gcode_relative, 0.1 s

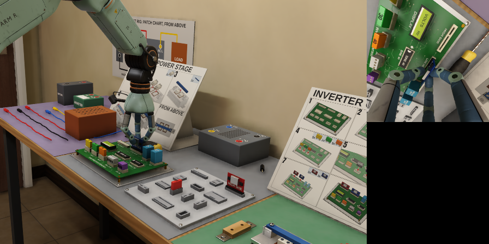R 544 171 61, -4 0 -100, 100 0 -4, 9, tips 0 -15 145, 8 8 145, -8 8 144. Base. Camera -107 -766 451, 64 72 -28, 75 -65 5

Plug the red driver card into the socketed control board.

G91 G1 X0.4 Y-3.6 Z9.2 A0.0 B0.0 C0.0 S14.5
M100 (thumb) 0.0 -4.1 0.1
M100 (index) 5.9 2.9 0.0
M100 (middle) -3.8 2.0 0.0
